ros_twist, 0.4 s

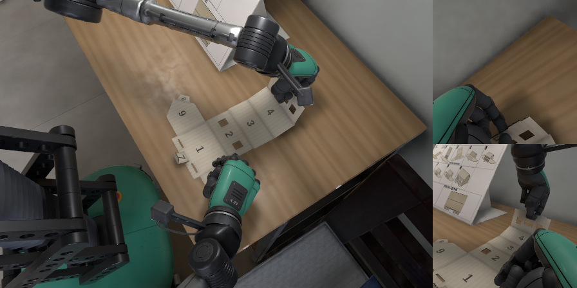R 413 -68 33, -9 63 -78, 78 52 33, 0, tips 21 44 81, 18 47 124, 6 43 74, -10 40 66, -22 39 60. L 593 27 51, -7 -3 -100, -96 -29 7, 0, tips 18 -38 106, 19 -52 108, 7 -45 63, -10 -43 55, -22 -42 50. Base. Camera 362 -306 659, 9 41 -91, 96 -28 -3

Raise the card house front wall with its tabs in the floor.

right_twist: {linear: {x: -0.006, y: -0.001, z: 0.000}, angular: {x: 0.00, y: 0.00, z: 0.00}}
right_gripper: {position: 0.000}
right_thumb: {thumb_x: 0.000, thumb_y: 0.000, thumb_z: 0.000}
right_index: {index_x: 0.000, index_y: 0.000, index_z: 0.000}
right_middle: {middle_x: 0.000, middle_y: 0.000, middle_z: 0.000}
right_ring: {ring_x: 0.000, ring_y: 0.000, ring_z: 0.000}
right_little: {little_x: 0.000, little_y: 0.000, little_z: 0.000}
left_twist: {linear: {x: 0.000, y: 0.000, z: 0.000}, angular: {x: 0.00, y: 0.00, z: 0.00}}
left_gripper: {position: 0.000}
left_thumb: {thumb_x: 0.000, thumb_y: 0.000, thumb_z: 0.000}
left_index: {index_x: 0.000, index_y: 0.000, index_z: 0.000}
left_middle: {middle_x: 0.000, middle_y: 0.000, middle_z: 0.000}
left_ring: {ring_x: 0.000, ring_y: 0.000, ring_z: 0.000}
left_little: {little_x: 0.000, little_y: 0.000, little_z: 0.000}
cmd_vel: {linear: {x: 0.000, y: 0.000}, angular: {z: 0.000}}
